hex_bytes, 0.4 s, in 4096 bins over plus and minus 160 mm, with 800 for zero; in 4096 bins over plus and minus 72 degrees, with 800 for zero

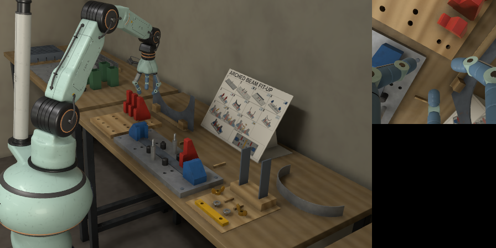R -152 652 1863, -5 100 7, 82 0 57, 53, tips 0 -35 146, 30 17 146, -30 17 147. Base. Camera 1706, 1 40 92, 100 -4 0

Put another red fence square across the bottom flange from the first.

B0F8799B6800800800A08800800800800800800800800800800800800
